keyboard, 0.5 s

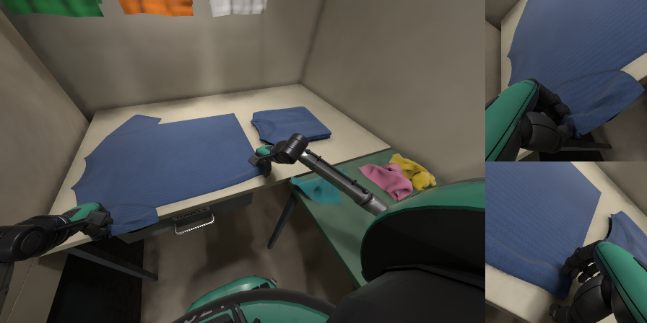R 88 473 401, 0 100 1, -35 -1 94, 45, tips 15 18 124, 21 77 125, 4 78 125, -12 78 122, -27 80 109. L -360 464 163, 2 100 -6, 35 -7 -93, 0, tips 15 -46 122, 19 -60 126, 3 -53 124, -12 -50 122, -28 -52 109. Base. Head -20 43. Camera 1345, 2 73 68, 100 -3 0

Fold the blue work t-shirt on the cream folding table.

R> d2 f16 s8 z2
